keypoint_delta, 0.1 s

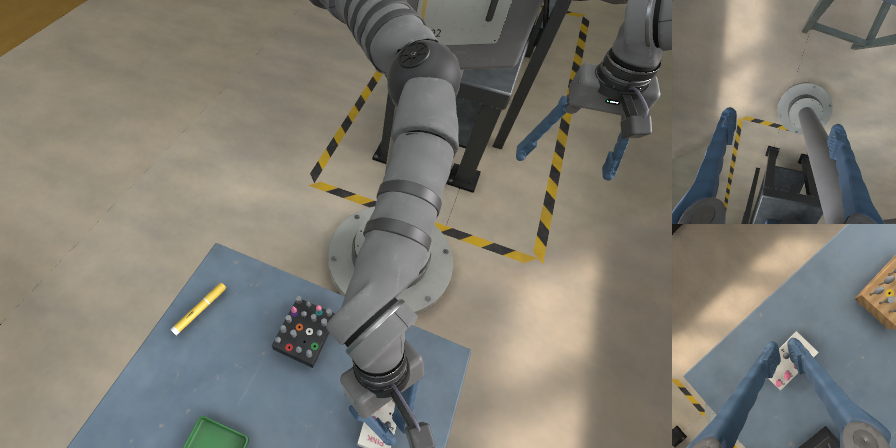R 85 663 89, 19 94 -29, -84 0 -54, 12. L 384 504 471, 0 100 0, -95 0 31, 124. Camera 734, 0 83 56, 100 0 0

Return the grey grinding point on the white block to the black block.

R499515500502500500502501500 L500500500
